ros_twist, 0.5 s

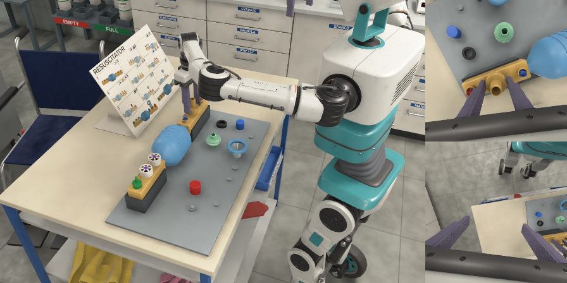R 405 -211 403, 0 0 -100, 0 100 0, 128. L 574 209 115, 0 0 -100, -9 100 0, 51. Base. Camera -293 1119 984, 50 -59 -64, -77 -64 -1

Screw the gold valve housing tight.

right_twist: {linear: {x: 0.000, y: 0.000, z: 0.000}, angular: {x: 0.00, y: 0.00, z: 0.00}}
right_gripper: {position: 0.128}
left_twist: {linear: {x: 0.000, y: 0.000, z: -0.001}, angular: {x: 0.00, y: 0.00, z: 1.70}}
left_gripper: {position: 0.058}
cmd_vel: {linear: {x: 0.000, y: 0.000}, angular: {z: 0.000}}
